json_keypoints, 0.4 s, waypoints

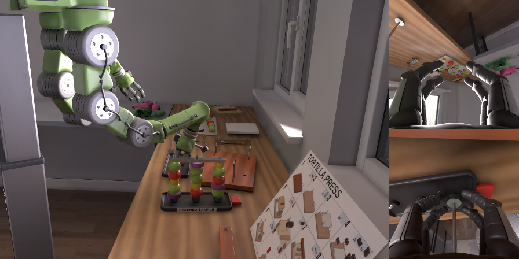R 445 -27 33, -26 23 -94, -66 -75 0, 27, tips 18 -22 147, 18 22 147, -18 22 146, -18 -22 147. L 452 413 246, 59 16 -79, -26 97 1, 44, tips 18 30 146, 18 -30 147, -18 -30 147, -18 30 147. Base. Camera -172 -1147 585, 51 81 -29, 85 -52 2
{"right": {"points": [475.5, -54.4, 145.9, 460.1, -9.6, 33.2, 428.9, -45.1, 33.2], "thumb": [18.3, -21.6, 147.0], "index": [18.4, 21.8, 146.8], "middle": [-18.4, 21.7, 146.3], "ring": [-18.4, -21.9, 146.6]}, "left": {"points": [381.2, 393.1, 340.5, 443.8, 443.5, 245.8, 460.3, 381.6, 245.5], "thumb": [18.5, 30.1, 146.4], "index": [18.4, -30.0, 146.8], "middle": [-18.4, -29.9, 146.6], "ring": [-18.4, 30.2, 146.7]}, "base": [0.0, 0.0, 0.000]}

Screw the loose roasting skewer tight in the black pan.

{"right": {"points": [476.4, -53.9, 144.2, 455.5, -15.4, 31.4, 435.4, -38.1, 31.5], "thumb": [18.3, -11.3, 147.0], "index": [18.4, 13.7, 146.8], "middle": [-18.4, 15.4, 146.3], "ring": [-18.4, -13.9, 146.7]}, "left": {"points": [381.6, 393.4, 340.2, 444.2, 443.7, 245.5, 460.6, 382.0, 245.1], "thumb": [18.5, 29.9, 146.3], "index": [18.4, -30.4, 147.1], "middle": [-18.4, -29.6, 146.4], "ring": [-18.4, 30.6, 146.4]}, "base": [-0.1, 0.0, 0.000]}
